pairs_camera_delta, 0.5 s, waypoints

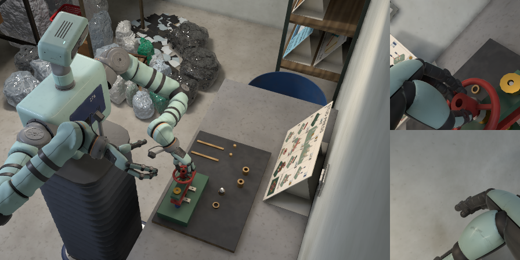R -123 71 1196, 89 -6 45, 33 77 -55, 81, tips 13 -10 103, 18 89 104, 3 90 105. L -44 159 1726, -1 69 73, -93 -28 25, 17, tips 12 -23 104, 22 -53 105, 4 -53 106. Base. Camera 1608, 1 -66 -75

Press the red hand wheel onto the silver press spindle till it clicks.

R: position x=+0 y=+0 z=+0 | L: position x=+0 y=-2 z=-2 grip=+15 thumb thumb_x=+0 thumb_y=+9 thumb_z=+0 index index_x=+0 index_y=-10 index_z=+0 middle middle_x=+0 middle_y=-11 middle_z=+0 | base forward=+0 left=+0 turn_left=+0.0
